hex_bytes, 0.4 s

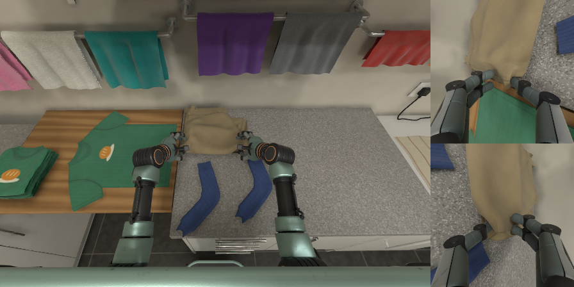R 104 656 465, -39 65 65, 11 -67 74, 29, tips 0 -22 144, 12 24 146, -12 23 146. L -138 655 464, 26 67 70, 11 70 -71, 28, tips 0 23 145, 12 -22 147, -12 -22 146. Base. Head 0 54. Camera 879, 0 81 58, 100 0 0

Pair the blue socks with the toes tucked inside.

8197A25E5800800800BA38007D080F80081780A80081F8068168645E3800800800C74800800800800800800800800800800800800800800
